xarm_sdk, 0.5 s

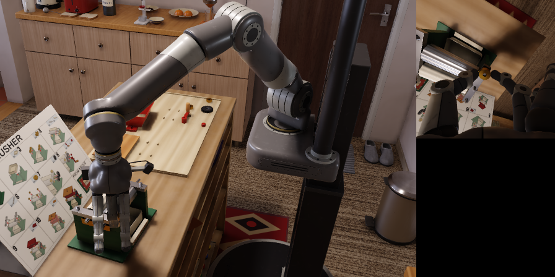R 437 516 142, 0 -1 -100, -39 92 -1, 25, tips 0 -27 175, 30 124 157, 0 21 178, -30 122 159. Base. Camera 37 1229 877, 19 -82 -53, -97 -25 4
arm.set_servo_cartesian([437.4, 515.8, 142.3, -179.6, 0.0, -156.9])
arm.set_gripper_position(139)
arm.move_thumb(0.0, -27.2, 175.3)
arm.move_index(30.3, 124.2, 157.3)
arm.move_middle(0.0, 21.0, 178.2)
arm.move_ring(-30.3, 122.1, 159.4)
base.move(0.0, 0.0, 0.0)

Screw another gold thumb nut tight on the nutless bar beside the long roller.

arm.set_servo_cartesian([438.3, 515.9, 139.9, -179.8, 0.0, -156.9])
arm.set_gripper_position(29)
arm.move_thumb(0.0, 0.5, 164.2)
arm.move_index(30.3, 109.3, 168.2)
arm.move_middle(0.0, -16.7, 157.8)
arm.move_ring(-30.3, 109.9, 168.8)
